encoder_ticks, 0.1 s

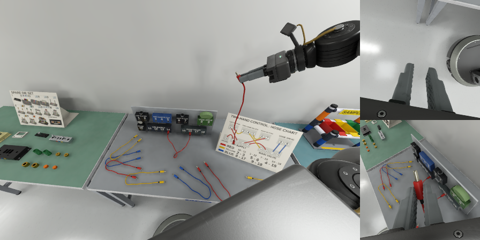R joints 81 92 -36 129 -67 24 106, 423 -393 607, 62 53 -58, 65 -76 0, 11. L joints 25 109 -44 117 -52 11 81, 330 582 341, 22 -12 -97, -48 -88 0, 20. Torso joints 917. Base. Head -21 46. Camera 125 -30 812, 65 -25 -72, -37 -93 0
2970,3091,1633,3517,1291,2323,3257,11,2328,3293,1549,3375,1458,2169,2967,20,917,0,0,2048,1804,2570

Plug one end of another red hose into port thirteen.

2970,3091,1633,3517,1290,2323,3257,0,2328,3293,1549,3375,1459,2169,2967,20,917,0,0,2048,1804,2570
